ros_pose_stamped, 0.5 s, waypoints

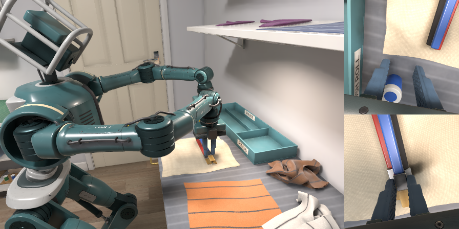R 547 -76 34, 0 1 -100, 100 1 0, 17. L 593 98 79, 7 0 -100, -100 0 -7, 35. Base. Camera 345 -774 498, 9 92 -39, 99 -13 -7
right_pose: {position: {x: 0.5473, y: -0.0761, z: 0.0341}, orientation: {x: -0.702, y: -0.712, z: -0.006, w: 0.003}}
right_gripper: {position: 0.0175}
left_pose: {position: {x: 0.5931, y: 0.0984, z: 0.0790}, orientation: {x: -0.708, y: 0.705, z: -0.025, w: 0.023}}
left_gripper: {position: 0.0353}
base: {forward: 0.0000, left: 0.0000, turn_left: 0.000}

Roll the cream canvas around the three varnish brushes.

right_pose: {position: {x: 0.5474, y: -0.0761, z: 0.0311}, orientation: {x: -0.702, y: -0.712, z: -0.006, w: 0.003}}
right_gripper: {position: 0.0325}
left_pose: {position: {x: 0.5930, y: 0.0983, z: 0.0789}, orientation: {x: -0.708, y: 0.705, z: -0.025, w: 0.023}}
base: {forward: 0.0000, left: 0.0001, turn_left: 0.000}
